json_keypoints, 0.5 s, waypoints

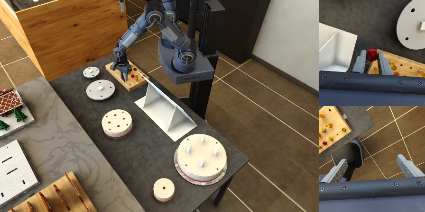R 375 -424 392, 0 0 -100, 0 -100 0, 110. L 453 146 196, 0 0 -100, 65 -76 0, 25. Base. Camera 499 1327 1235, -15 -65 -75, -97 23 0
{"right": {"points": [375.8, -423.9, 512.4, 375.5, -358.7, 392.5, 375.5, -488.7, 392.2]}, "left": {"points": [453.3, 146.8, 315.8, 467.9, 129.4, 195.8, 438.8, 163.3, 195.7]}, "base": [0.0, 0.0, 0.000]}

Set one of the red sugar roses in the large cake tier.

{"right": {"points": [375.5, -422.9, 512.8, 375.3, -357.8, 392.8, 375.3, -487.8, 392.8]}, "left": {"points": [398.8, 341.2, 339.5, 410.5, 326.7, 219.5, 386.8, 354.8, 219.5]}, "base": [-0.1, 0.0, 0.000]}
